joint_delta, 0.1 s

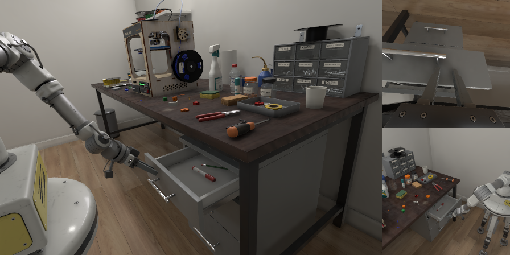R joints 10 79 -30 113 32 -25 46, 299 -402 58, 0 -69 -72, 100 0 0, 30. Torso joints 164. Camera -417 -159 490, 80 -50 -34, -55 -83 -8

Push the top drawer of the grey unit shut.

R548532471428489507486500
